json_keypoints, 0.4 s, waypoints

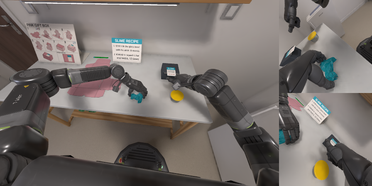R 454 -150 914, 9 2 -100, 96 25 9, 0, tips 54 100 78, 23 46 56, 5 45 53, -12 42 47, -29 44 50. L 449 73 814, 0 0 -100, 0 100 0, 80, tips 15 2 124, 21 -94 125, 4 -94 125, -13 -95 121, -27 -97 106. Base. Head 7 50. Camera 105 9 1333, 58 8 -81, 12 -99 -1
{"right": {"points": [443.7, -152.8, 1033.3, 444.4, -152.4, 912.9, 463.7, -147.3, 914.7], "thumb": [54.3, 100.5, 77.6], "index": [22.6, 46.3, 56.3], "middle": [5.2, 44.6, 52.9], "ring": [-12.2, 41.9, 46.7], "little": [-28.9, 43.7, 49.5]}, "left": {"points": [449.5, 73.4, 934.2, 449.6, 123.3, 814.1, 449.1, 22.9, 814.3], "thumb": [15.1, 1.8, 124.2], "index": [21.0, -93.6, 125.4], "middle": [3.9, -93.6, 124.8], "ring": [-12.6, -95.0, 121.5], "little": [-27.5, -97.4, 105.9]}, "base": [0.0, 0.0, 0.000], "head": [0.123, 0.871]}

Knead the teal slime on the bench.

{"right": {"points": [443.8, -152.8, 1033.3, 444.5, -152.3, 912.8, 463.7, -147.2, 914.6], "index": [22.6, 47.8, 55.5], "middle": [5.2, 46.1, 51.7], "ring": [-12.3, 43.2, 46.1], "little": [-29.0, 44.0, 49.3]}, "left": {"points": [449.9, 73.4, 936.1, 449.9, 109.1, 816.1, 449.5, 37.7, 816.1], "thumb": [15.2, -11.5, 124.2], "index": [20.9, -76.4, 125.2], "middle": [3.9, -76.5, 124.9], "ring": [-12.5, -77.1, 121.7], "little": [-27.5, -85.1, 109.5]}, "base": [0.0, -0.1, 0.000]}
